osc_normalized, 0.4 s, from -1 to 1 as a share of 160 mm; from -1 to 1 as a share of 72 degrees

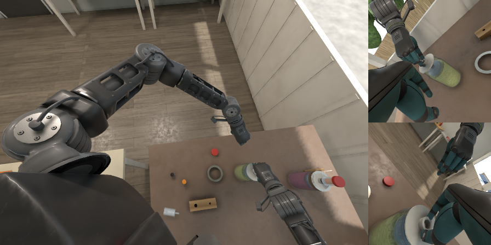R 487 -157 194, 26 -10 -96, 42 91 2, 12, tips 14 27 124, 15 65 125, 6 45 63, -10 43 56. L 524 17 217, 27 -11 -96, 22 97 -5, 12, tips 15 -28 124, 15 -66 126, 6 -43 74, -10 -40 66. Base. Head 52 69. Camera 195 44 921, 22 28 -93, 78 -62 0

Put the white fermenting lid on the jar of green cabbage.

[0.001, 0.001, -0.040, 0.000, 0.000, 0.000, 1.00, -0.002, -0.041, 0.010, -0.007, 0.043, 0.013, 0.000, 0.000, 0.000, 0.000, 0.000, 0.000, 0.000, 0.000, 0.000, 0.000, 0.000, 0.000, 0.75, 0.000, 0.000, 0.000, 0.000, 0.000, 0.000, 0.000, 0.000, 0.000, 0.000, 0.000, 0.000, 0.000, 0.000, 0.000, 0.000, 0.000]
